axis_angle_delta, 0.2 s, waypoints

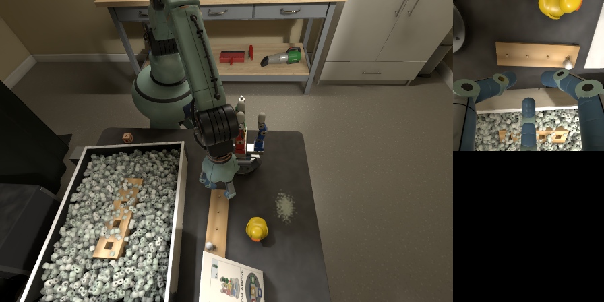R 448 -360 212, 0 -3 -100, 0 -100 3, 35, tips 0 -25 147, 22 13 147, -22 13 146. Base. Camera 640 -603 802, -34 49 -81, 86 51 -5

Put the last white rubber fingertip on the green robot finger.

position: 0.3 -4.1 -3.4; rotation: -0.08 -0.15 0.99 3.0; index: 0.0 0.0 0.0; middle: 0.0 0.0 0.0
